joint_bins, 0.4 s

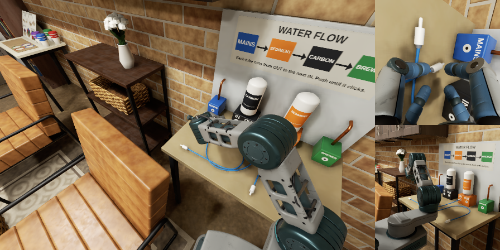R joints 11 -81 38 92 44 20 84, 601 355 54, 72 5 -70, 54 -67 51, 42, tips 0 -30 158, 30 0 157, 0 30 157, -31 0 158. Torso joints 504. Base. Camera 11 201 657, 62 32 -72, 46 -89 0

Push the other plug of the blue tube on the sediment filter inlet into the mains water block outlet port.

127 144 137 116 117 122 116 67 128 128 128 128 128 128 128 128 128 128 128 128 128 128 128 128
